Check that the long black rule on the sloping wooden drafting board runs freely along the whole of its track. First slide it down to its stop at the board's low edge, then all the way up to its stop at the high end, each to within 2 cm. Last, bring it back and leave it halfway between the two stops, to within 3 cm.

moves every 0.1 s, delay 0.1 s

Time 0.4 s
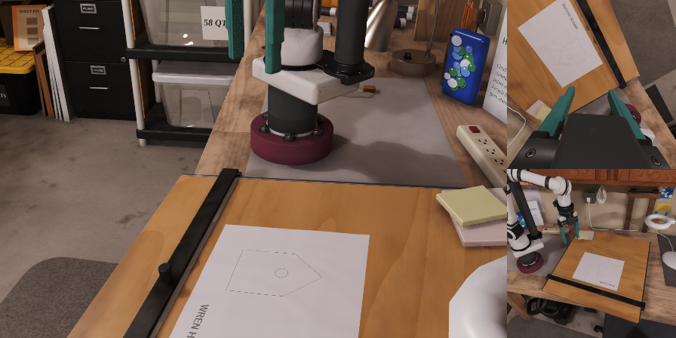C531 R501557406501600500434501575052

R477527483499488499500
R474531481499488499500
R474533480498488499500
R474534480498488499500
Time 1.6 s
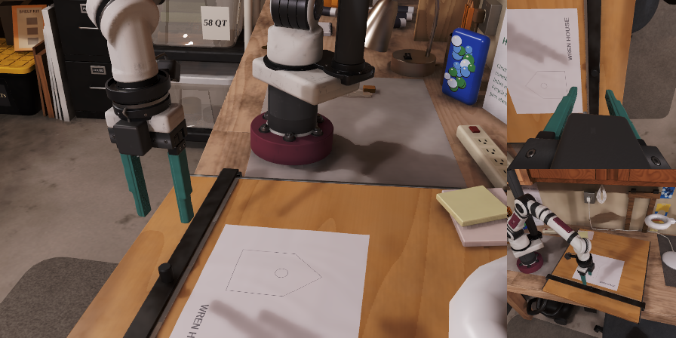C531 R473600385509600499406509532050

R499513498498495500500
R500505499499498500500
hold
hold
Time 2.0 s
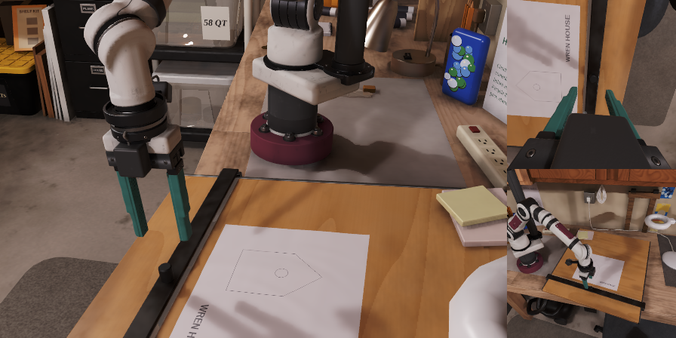C531 R473605384509600498404510525050

R500504499
R499508498500499500500
R499514496
R499519495
R500522496
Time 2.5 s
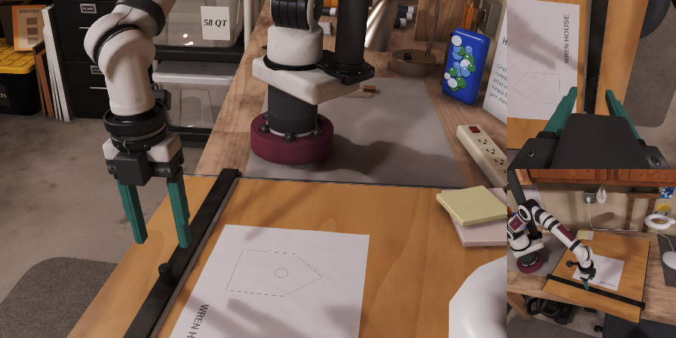C531 R472609383509600498403510524050

R501521498
R501516499
R501511499500500500460
R500506499500500500460
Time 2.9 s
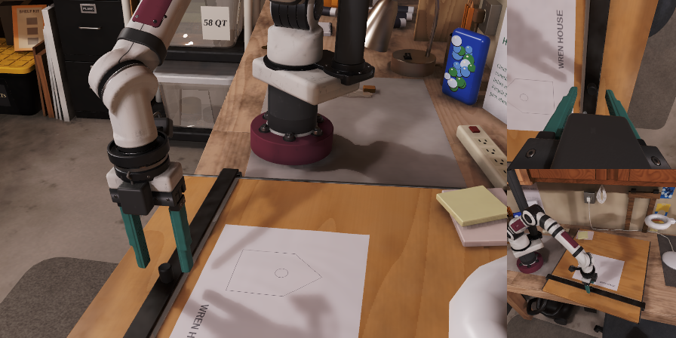C531 R473617382509600498403510524050

R500503500499500500460
R500501500499501500465
hold
R500500500
